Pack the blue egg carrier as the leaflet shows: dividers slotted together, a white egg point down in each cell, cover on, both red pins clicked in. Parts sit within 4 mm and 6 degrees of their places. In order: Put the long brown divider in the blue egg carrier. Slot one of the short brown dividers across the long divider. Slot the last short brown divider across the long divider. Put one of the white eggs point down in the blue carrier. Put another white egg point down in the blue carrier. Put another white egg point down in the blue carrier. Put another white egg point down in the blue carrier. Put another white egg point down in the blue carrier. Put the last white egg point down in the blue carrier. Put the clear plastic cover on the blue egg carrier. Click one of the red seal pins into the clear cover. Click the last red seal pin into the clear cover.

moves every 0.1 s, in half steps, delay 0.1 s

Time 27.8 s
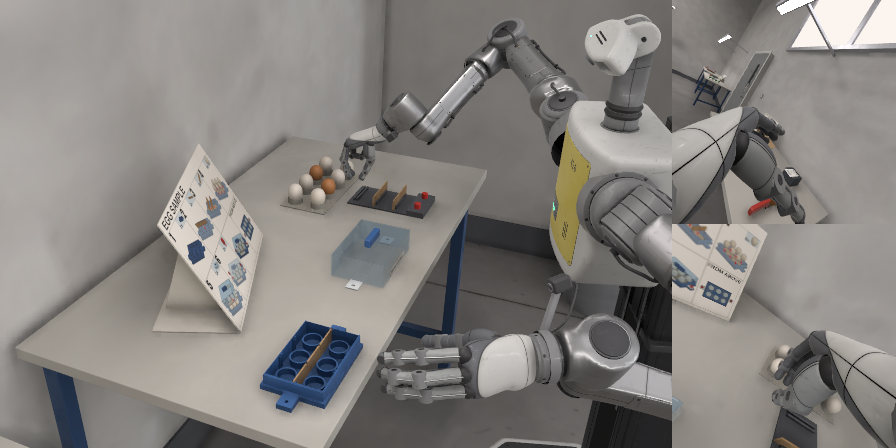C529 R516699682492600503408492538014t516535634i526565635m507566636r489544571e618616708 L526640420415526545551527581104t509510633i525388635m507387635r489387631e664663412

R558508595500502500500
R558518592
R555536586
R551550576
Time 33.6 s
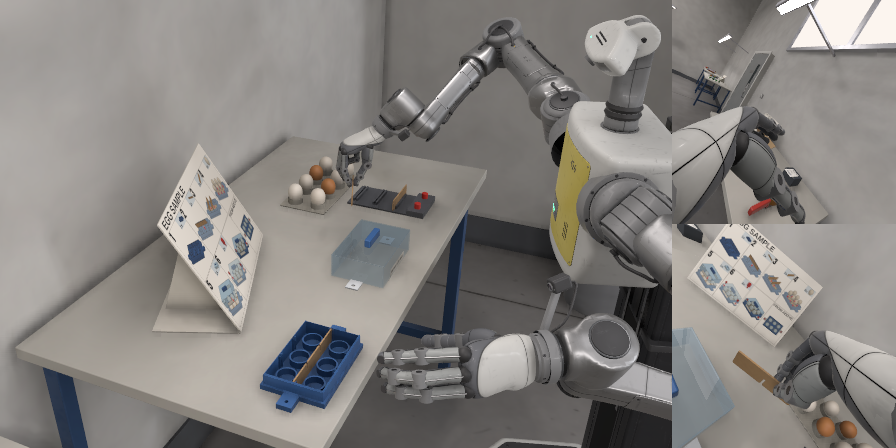C529 R511694656492600499401492492000t517543634i525558635m507556635r489546560e612616707 L526640420415526545551527581104t509510633i525388635m507387635r489387631e664663411

R467498396500476500500t500518493e416510477
R467498396500476500500t500518493e415510473
R467496396498476502500t500518493e419514471
R469498396498476502500t500518493
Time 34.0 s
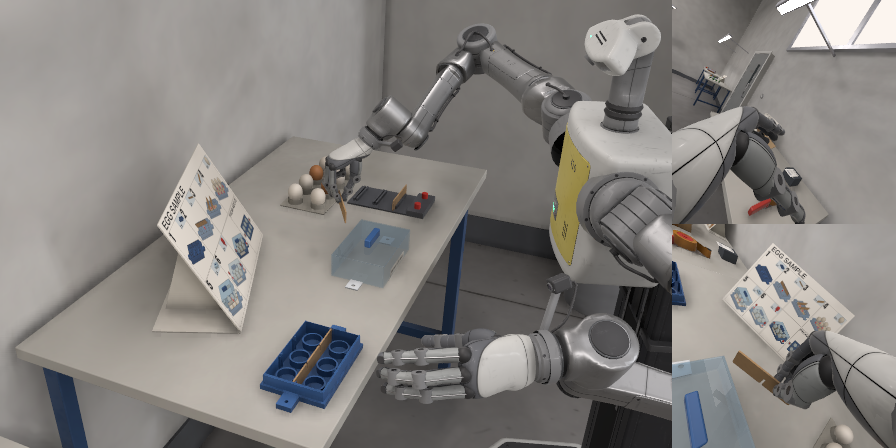C529 R504694633493600498404492475000t517543634i525558635m507556635r489546560e594619702 L526640420415526545551527581104t509510633i525388635m507387635r489387631e664663412

R471498396500476500500t500518493
R473498396500476500500t500518493i499491497
R475496394498476502500t499518493e424506450
R475496394498476502500t499518493
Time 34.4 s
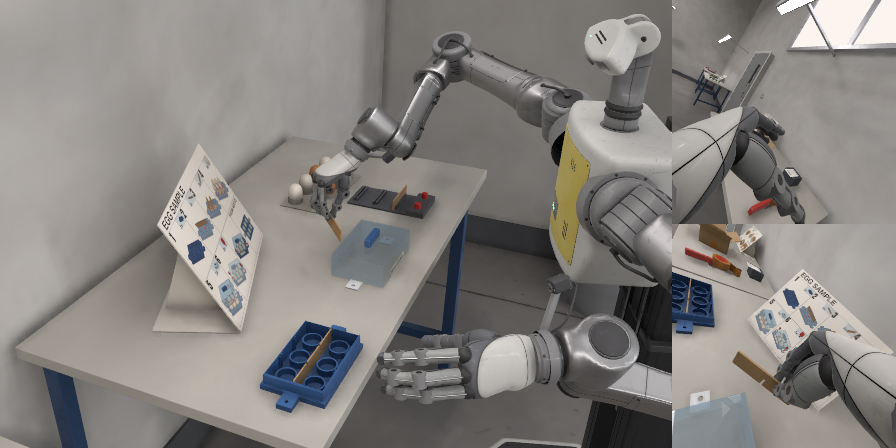C529 R497694610493600496410492458000t517543634i526558635m507556635r489546560e577622694 L526640420415526545551527581104t509510633i525388635m507387635r489387631e665663412

R477496396500476500500t499518492
R477498396500476500500t499519492
R479498395498476502500t499519492
R479498393498476502500t499519493i498492497e436500425
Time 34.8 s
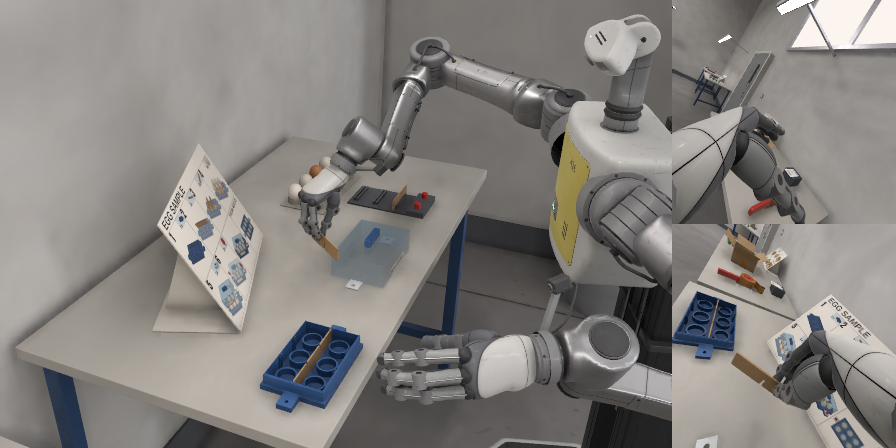C529 R492694587494600495419493442000t517543634i526557635m507556635r489546560e561623681 L526640420415526545551527581104t509510633i525388635m507387635r489387631e665663412

R481496395498478502500t499519493e439492419
R483496393498478502500t499519493e443494414
R485498395498476500500t499519493e449496414
R485496395498476500500t499519492
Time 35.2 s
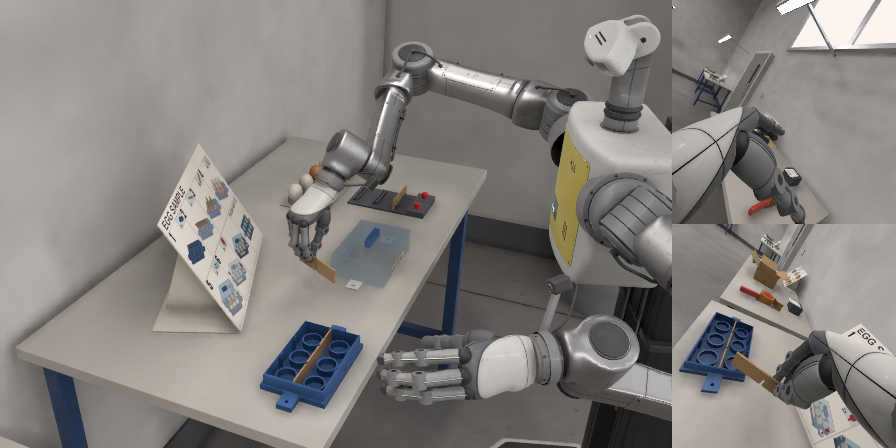C529 R487694564495600494430492429000t517543634i526557635m507556635r489546560e548622664 L526640420415526545551527581104t509510633i525388635m507387635r489387631e665663412

R485496395500476502500t499519492
R487498395500476502500t499519492
R489504395498476502500t499519493
R489514395498478502500t499519493e473500394
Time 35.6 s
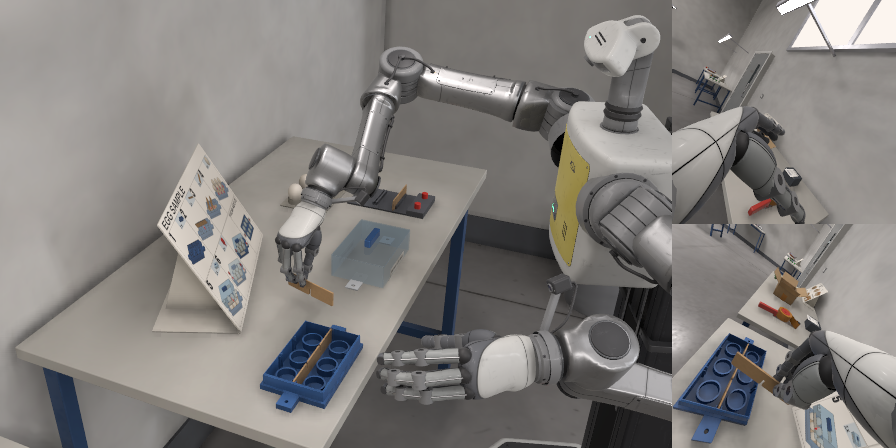C529 R484694541496600493444493417000t517543634i526557635m507556635r489546560e539620644 L526640420415526545551527581104t509510633i525388635m507387635r489387631e665663412

R490530401498478502500t499519493e477512392
R493546410498480502500t499519492e482534399
R495560434498486500500t499519492e488554423
R497566464500492500500t499519492
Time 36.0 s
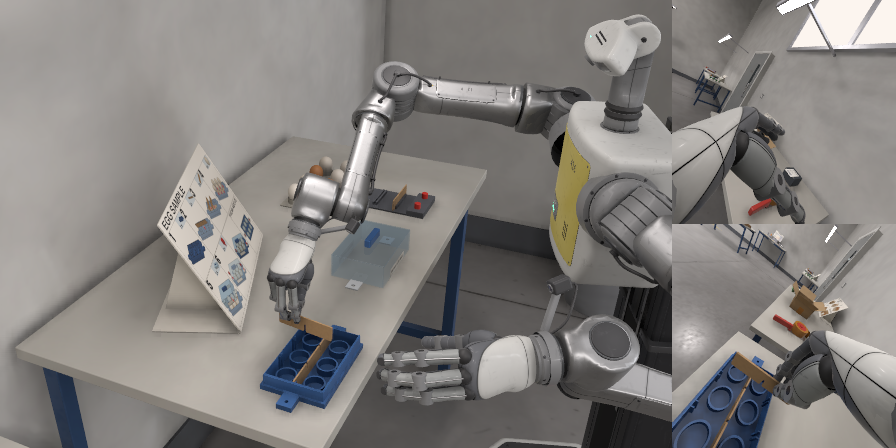C529 R482702520497600492458492410000t517543634i526557635m507556635r489546560e534622622 L526640420415526545551527581104t509510633i525388635m507387635r489387631e665663412

R501556486500496502500t499518492i497492496
R502538500t499518493
R502518504t499519493
R502506504t499519493m499491496
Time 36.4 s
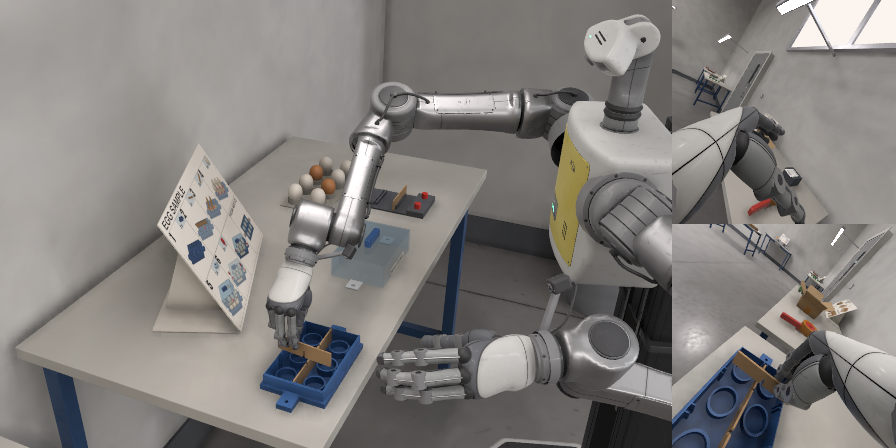C529 R481713516498600493460492409000t517543634i525558635m507556635r489546560e533631615 L526640420415526545551527581104t509510633i525388635m507387635r489387631e665663412

R502500502t499519493
Rt498518493
Rt498518493
Rt498518493
Rt498518493
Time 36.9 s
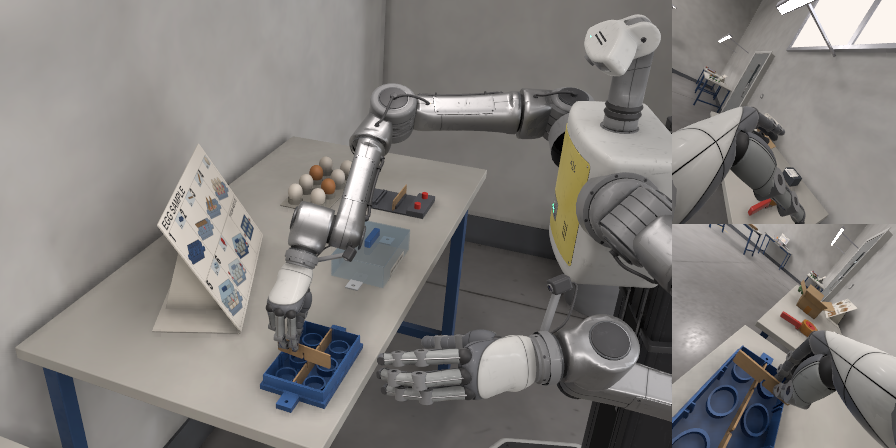C529 R481713516497600492460492409000t517543634i525558635m507556635r489546560e533632615 L526640420415526545551527581104t509510633i525388635m507387635r489387631e665663412

Rt498518493
Rt498518493
Rt498518493m499491495
Rt498518493
R504498504t498518493
Rt497518493
R504498504t497518493
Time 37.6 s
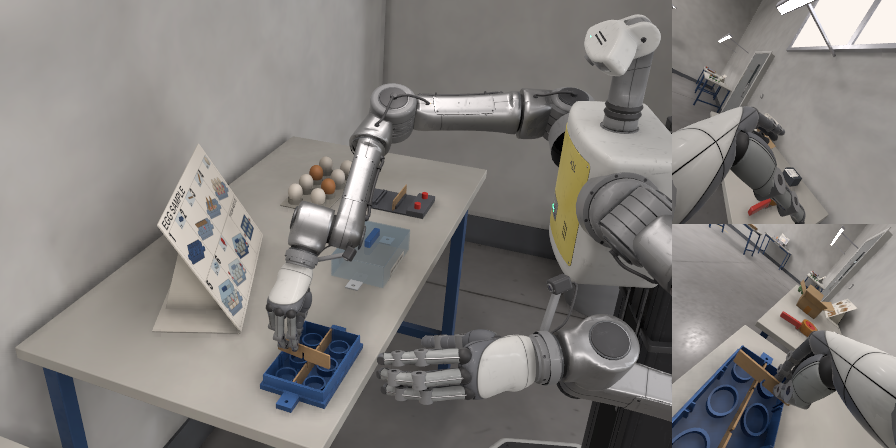C529 R481713516497600492460492409000t517543634i525558635m506556635r489546560e533632615 L526640420415526545551527581104t509510633i525388635m507387635r489387631e665663412

Rt497518493
Rt497518493
R504498502500498500500t497518493
R506500501500492502500t497518493
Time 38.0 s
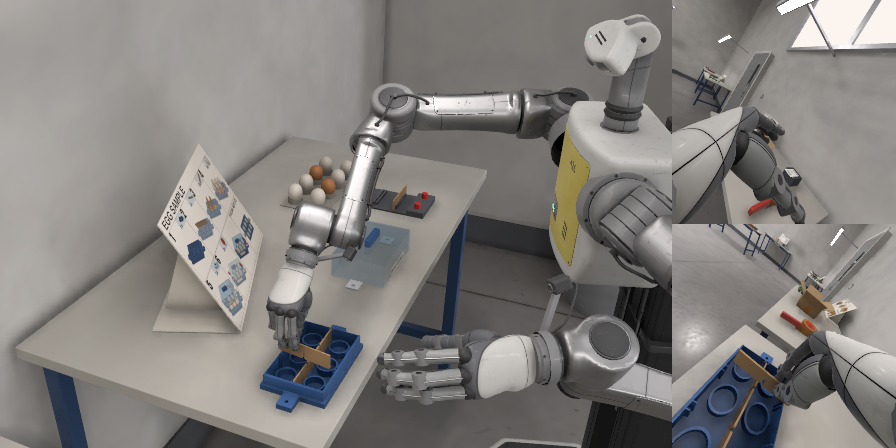C529 R481713517497600492460492409000t517543634i525558635m506556635r489546560e533632615 L526640420415526545551527581104t509510633i525388635m507387635r489387631e665663412

R508502499502486506500t496518493
R508506499504484506500t496518493
R508506499504486506500t496518493
R506504501502490504500t496518493
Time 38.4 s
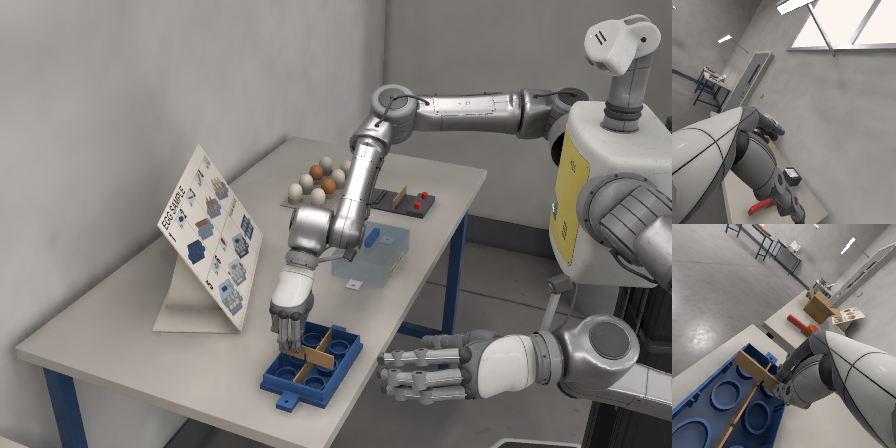C529 R482715516495600494470493405000t517543634i525558635m506556635r489546560e533633614 L526640420415526545551527581104t509510633i525388635m507387635r489387631e665663412

R506504501t496518493
R506508501t496518493e499502490
R506510501500500498500t496518493
R504512502498500496500t495518493
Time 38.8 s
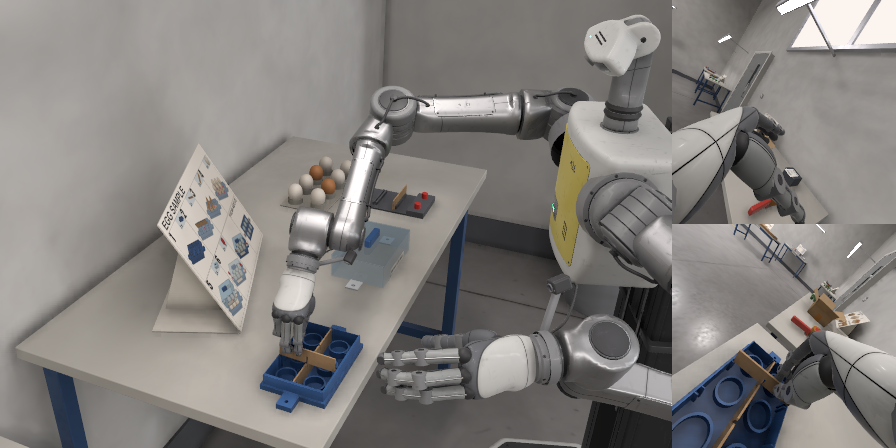C529 R483717516494600495473493404000t517543634i525558635m506556635r489546560e533633614 L526640420415526545551527581104t509510633i525388635m507387635r489387631e665663412

R502518502498500494500t495518493
R500524502498500496500t495518493
R500526502t495518493
R504524502t495518493m500491495
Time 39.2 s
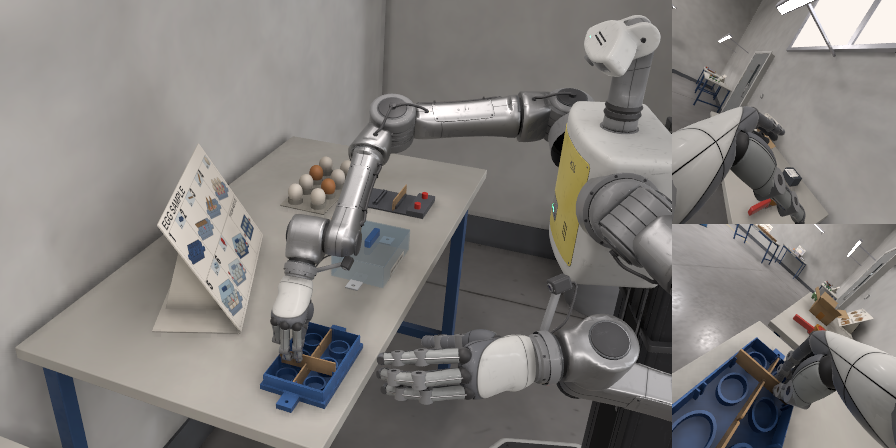C529 R483721516497600493473493404000t517543634i525558635m506556635r489546560e533637613 L525640420415526545551527581104t509510633i525388635m507387635r489387631e665663412

R504516502500500500500t495518493
Rt494518493
R502500502t494518493
Rt494518493i499492497
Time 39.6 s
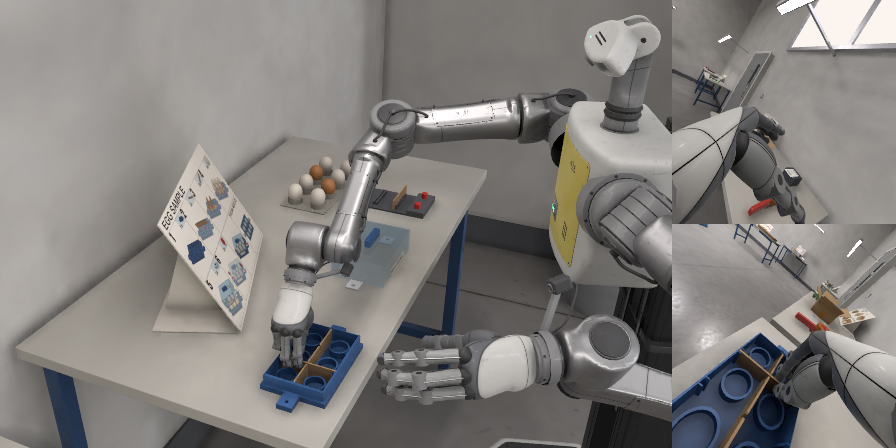C529 R483724516497600493473493404000t517543634i525558635m506556635r489546560e533641612 L526640420415526545551527581104t509510633i525388635m507387635r489387631e665663412

Rt494518492
Rt495514495i499494498m500493497
Rt498505499i499498499m500498499
Rt500499500i499500500m499500500
Ri500501500m499501500
Ri500501500
Rt500500499i500501500m500501500
Rt500497500i500503500m500503500
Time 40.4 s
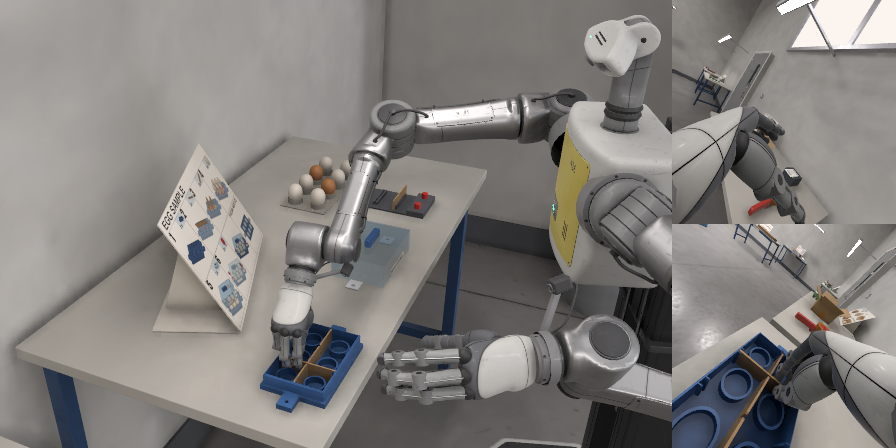C529 R483724516497600493473493404002t517541634i525560635m506557636r489546560e533641612 L526640420415526545551527581104t509510633i525388635m507387635r489387631e665663412

Rt499494500i500506500m501509499r500499503
Rm501507499r500498506
Rt500498500i500503500m501505500r500497507
R504494502r500499507
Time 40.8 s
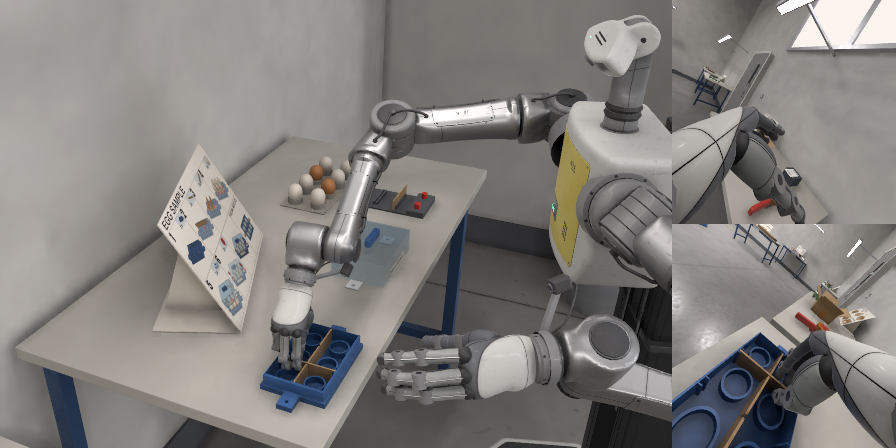C529 R483724516497600493473493404014t516536634i525565635m507565635r489545565e533641612 L526640420415526545551527581104t509510633i525388635m507387635r489387631e665663412

R504476502
R504452504r500500503
R509424515e498446522
R519408531e501428540
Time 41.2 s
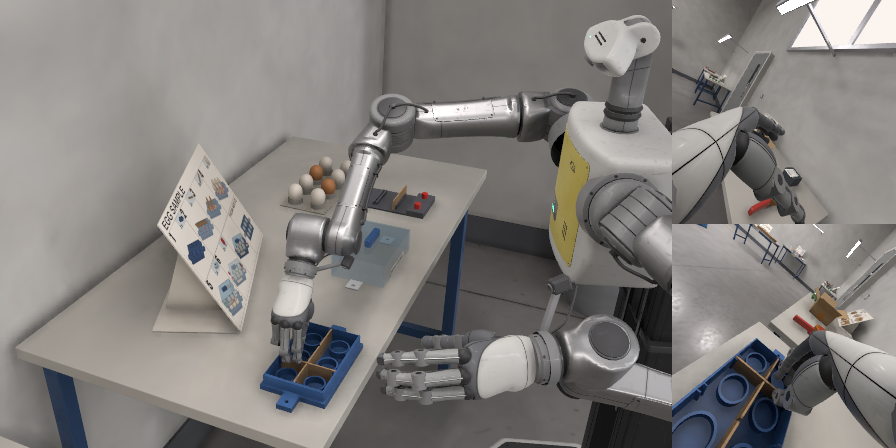C529 R483718516497600493473493404014t516536634i525565635m507566635r489544571e533638614 L525640420415526545551527581104t509510633i525388635m507387635r489387631e665663412

R533414553500498500500e507426564
R542430575500496500500e513438581
R550452590500494498500e520454595
R554472598500492498500e524468594 L502498504
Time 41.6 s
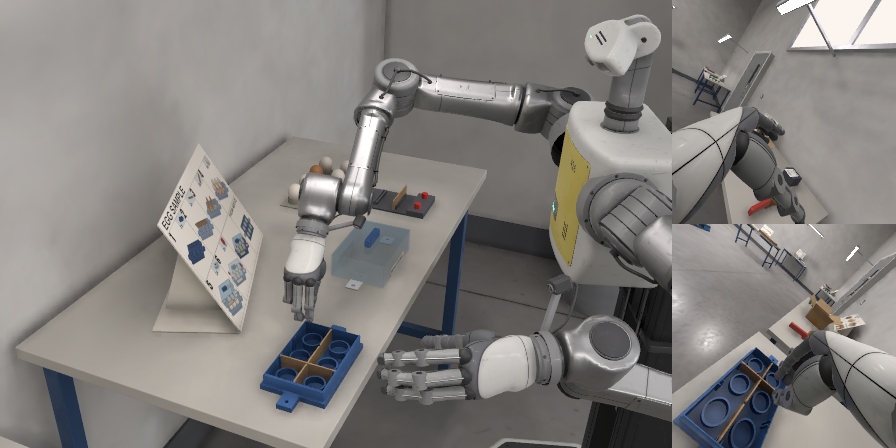C529 R490701528496600493474492404013t516536634i525565635m507566635r489543571e534622627 L526640420415526545551527581104t509510633i525388635m507387635r489387631e665663412

R554486600500492498500e530480598
R555494602500490498500e534488595
R553500604502488498500
R553500604502488498500
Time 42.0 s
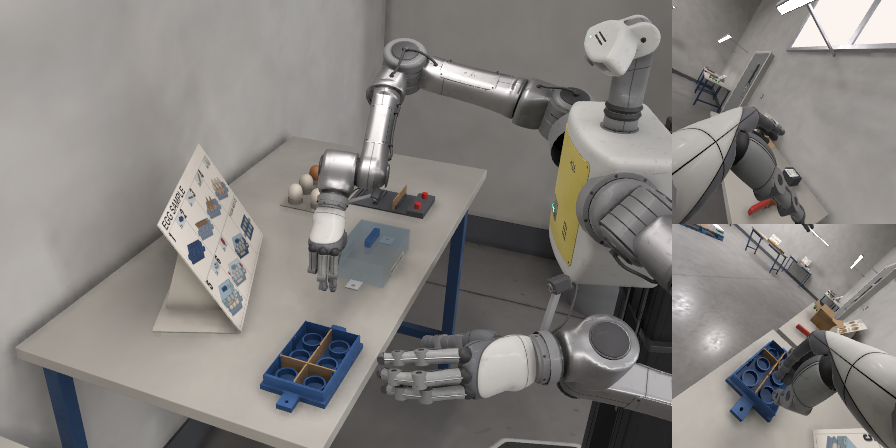C529 R500698550497600492480491402013t516536634i525565635m507566635r489543571e541616648 L526640420415526545551527581104t509510633i525388635m507387635r489387631e665663412

R551502606502486498500
R549500606500484498500
R549502606500482496500e557514584
R547502606502482496500
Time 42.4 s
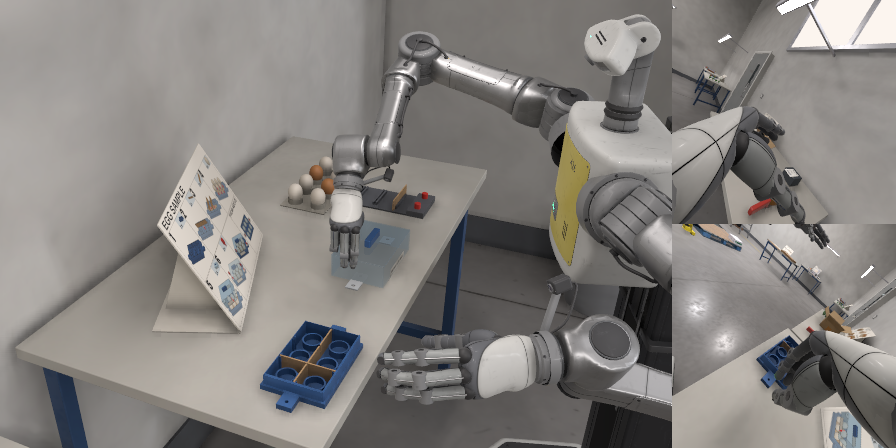C529 R510699572497600492490491401013t516536634i525565635m507566635r489543571e552617669 L526640420415526545551527581104t509510633i525388635m507387635r489387631e665663412

R545500607502480498500
R543500607502478498500
R541500609502476498500e563514559
R539500609500476498500e560506549
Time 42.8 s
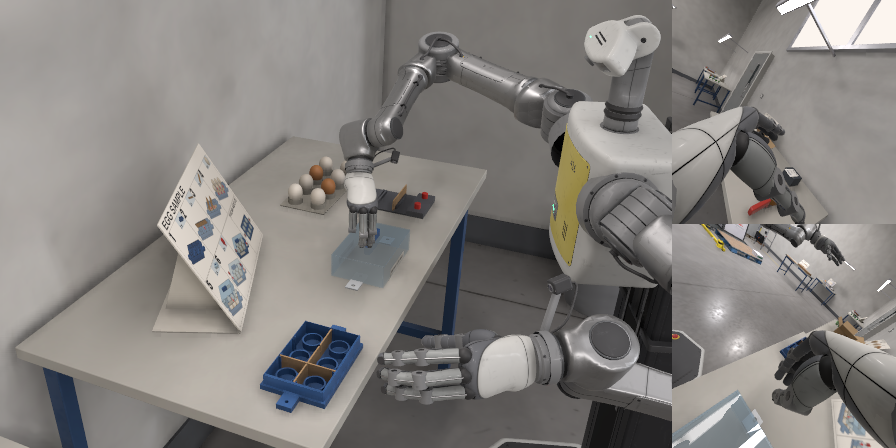C529 R520699594499600492505492400013t516536634i525565635m507566635r489543571e566620685 L526640420415526545551527581104t509510633i525388635m507387635r489387631e665663412

R539500609500476498500
R537500609502474498500
R535500609502472496500
R533502610502470496500e540502523
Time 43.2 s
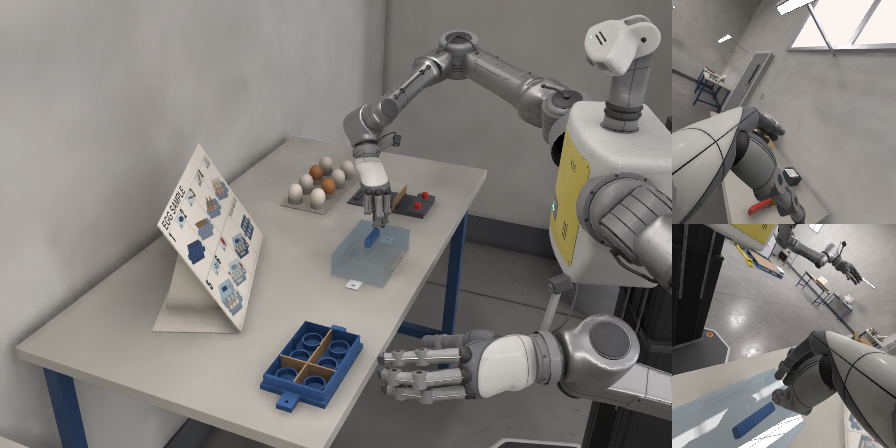C529 R527699617500600492523492403013t516536634i525565635m507566635r489543571e580622696 L526640420415526545551527581104t509510633i525388635m507387635r489387631e665663412

R533502612502468498500e538496519
R531500612500468498500e536498517
R529500610500466498500e529500514
R529500610502464498500e519500508
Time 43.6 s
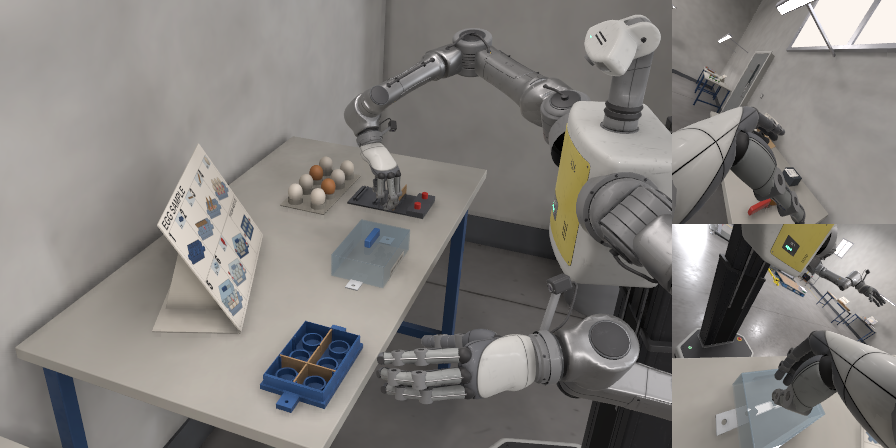C529 R534699640502600491544491411013t516536634i525565635m507566635r489543571e590621701 L526640420415526545551527581104t509510633i525388635m507387635r489387631e665663412

R527502612504464498500
R525500610502464498500
R523500608502462498500
R523504606502462498500
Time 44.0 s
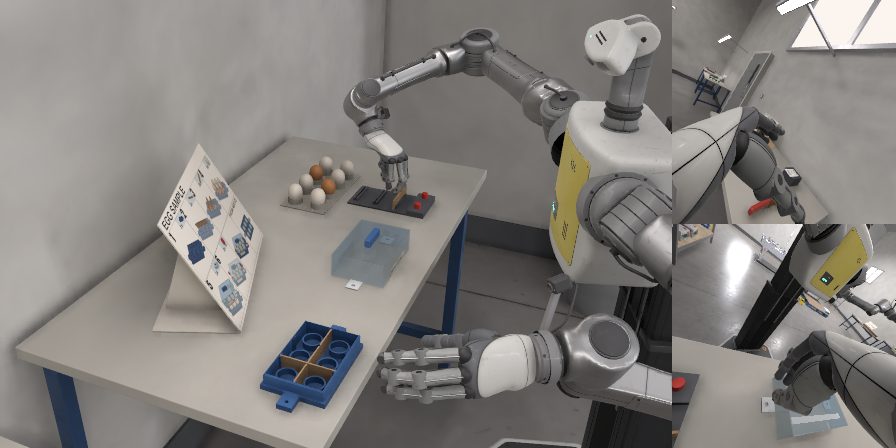C529 R539699663504600492566491425013t516536634i525565635m507566635r489543571e595621703 L526640420415526545551527581104t509510633i525388635m507387635r489387631e665663412

R521510603502462498500e498508500
R518520599504462498500e494510499
R516534593504462500500e486514497
R515550585502464500500e488526499
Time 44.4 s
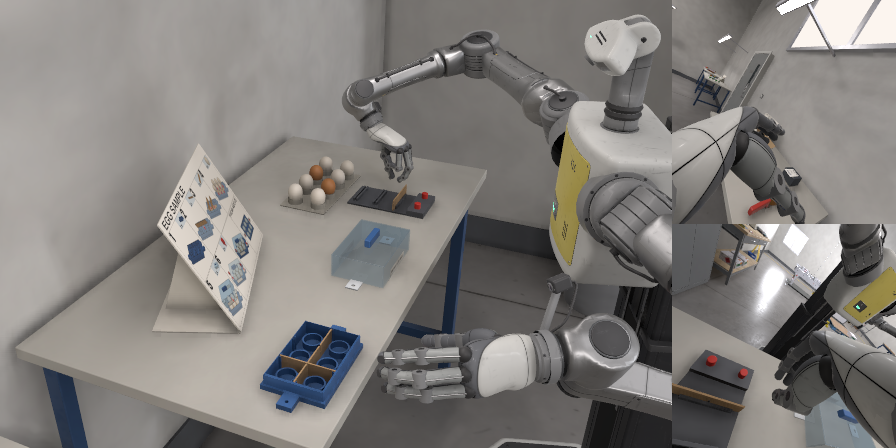C529 R543702685506600494584491446013t516536634i525565635m507566635r489543571e596623704 L526640420415526545551527581104t509510633i525388635m507387635r489387631e665663412

R511562561502474500500e484532497
R509566535502484498500
R503550514504492500500
R502528504
